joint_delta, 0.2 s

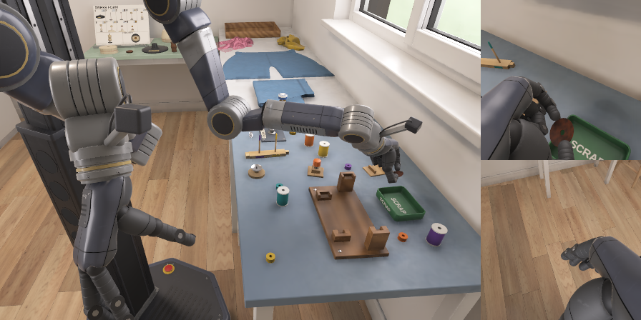R joints -76 39 86 141 -54 -97 64, 347 -275 254, 52 20 -83, -15 -94 -32, 96, tips 15 -12 123, 21 106 124, 4 106 125, -13 107 122, -28 104 102. L joints -4 32 6 62 -40 -66 99, 642 306 87, 47 -5 -88, -11 -99 0, 16, tips 17 -25 107, 17 -67 108, 6 -44 66, -10 -42 59, -22 -41 54. Torso joints 652. Base. Camera 533 -447 591, -33 75 -57, 92 40 -1

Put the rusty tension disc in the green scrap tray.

R501500500499500500500500 L497522499468489483511497t500499498i501504498m500500499l501500500 B500500500
